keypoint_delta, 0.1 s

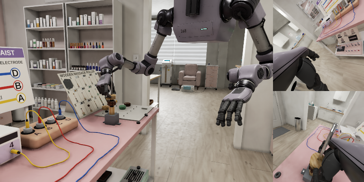R -135 232 1051, 32 94 -10, -33 2 -94, 28, tips 15 16 110, 23 73 109, 5 45 62, -12 43 56, -28 40 51. L 353 244 696, -6 97 -24, 85 17 49, 96, tips 15 12 123, 26 -105 124, 5 -106 125, -16 -106 122, -40 -102 103. Base. Camera 1141, 0 18 98, 100 -1 0

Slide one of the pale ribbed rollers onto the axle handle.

R500500500499501496502500504t501501500i500499500m500500500r500500500l500500500 B500500500
